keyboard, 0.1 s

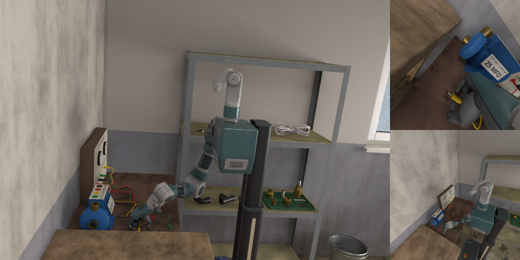R -185 844 1401, 2 100 9, -100 2 -3, 12, tips 18 28 106, 17 66 107, 6 43 74, -10 40 66, -21 39 59. Base. Camera 851, 2 24 97, 100 -8 0

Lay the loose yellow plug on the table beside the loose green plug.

> f2 x1
